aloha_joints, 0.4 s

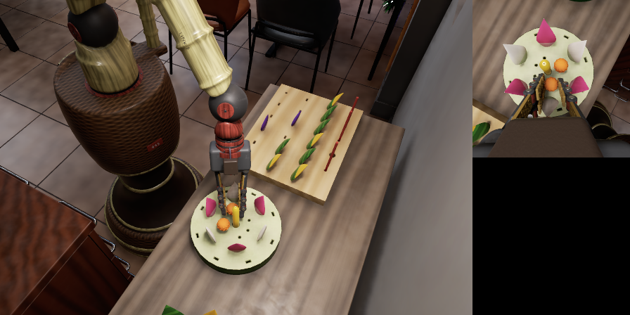R joints -7 8 42 94 -40 24 81, 613 -5 887, 29 -23 -93, -63 -77 0, 29. Torso joints 198. Base. Camera 935 -266 1640, -46 39 -80, 66 75 -1
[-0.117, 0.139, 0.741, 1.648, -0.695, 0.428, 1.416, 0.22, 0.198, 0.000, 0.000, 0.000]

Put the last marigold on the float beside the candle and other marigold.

[-0.117, 0.139, 0.741, 1.648, -0.695, 0.430, 1.415, 0.33, 0.198, 0.000, 0.000, 0.000]
